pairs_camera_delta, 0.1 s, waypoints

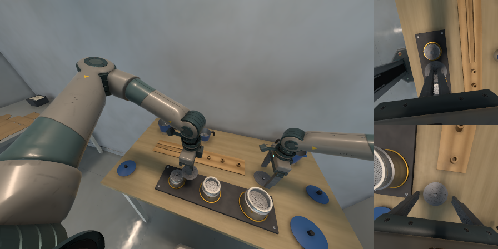R 402 256 632, 0 77 64, 31 -60 73, 107. L 14 201 549, -1 78 63, 31 -60 74, 12. Base. Camera 640, 0 -77 -63

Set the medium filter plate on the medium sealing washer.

R: position x=+0 y=+0 z=+0 rotation rx=-0.4 ry=-0.1 rz=-0.3 | L: position x=+43 y=+10 z=-15 rotation rx=+0.3 ry=+0.4 rz=-0.4 grip=-5 | base forward=+0 left=+0 turn_left=+0.0
